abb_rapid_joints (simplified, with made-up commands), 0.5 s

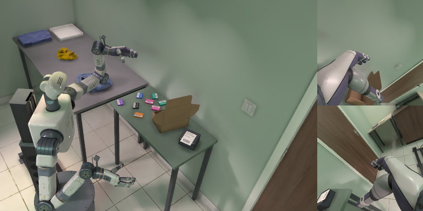R joints -3 29 12 144 17 -65 100, 502 -279 962, 77 58 -28, 60 -80 -1, 96, tips 15 -12 123, 21 106 124, 4 106 125, -13 107 122, -28 104 102. L joints 72 60 4 119 63 -97 101, 461 367 1314, 74 -62 -24, -65 -75 -7, 96, tips 15 12 123, 21 -106 124, 4 -106 125, -13 -107 122, -28 -104 102. Torso joints 573. Base. Camera 555 -1212 2242, 6 77 -64, 100 -1 9
T_ROB_R: MoveAbsJ [-2.8,29.2,11.8,143.8,17.4,-65.3,100.1], v10, fine, tool0;
T_ROB_R: g_MoveTo 96.0;
T_ROB_R: Set_thumb [14.9,-12.0,123.1];
T_ROB_R: Set_index [21.1,105.6,124.2];
T_ROB_R: Set_middle [3.9,106.3,125.3];
T_ROB_R: Set_ring [-12.6,106.7,121.6];
T_ROB_R: Set_little [-28.1,104.4,102.2];
T_ROB_L: MoveAbsJ [71.7,60.1,3.7,118.8,63.2,-97.2,101.3], v10, fine, tool0;
T_ROB_L: g_MoveTo 96.0;
T_ROB_L: Set_thumb [15.1,12.0,123.1];
T_ROB_L: Set_index [21.1,-105.6,124.2];
T_ROB_L: Set_middle [4.0,-106.2,125.3];
T_ROB_L: Set_ring [-12.5,-106.9,121.5];
T_ROB_L: Set_little [-28.1,-104.4,102.2];
Set_torso [573.2];
Set_base [0.0,0.0,0.0];

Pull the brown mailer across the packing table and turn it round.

T_ROB_R: MoveAbsJ [-2.7,29.2,11.7,143.6,17.3,-65.2,100.1], v200, fine, tool0;
T_ROB_L: MoveAbsJ [71.7,60.1,3.5,118.8,63.0,-97.1,101.3], v80, fine, tool0;
Set_base [-28.1,35.4,-7.7];
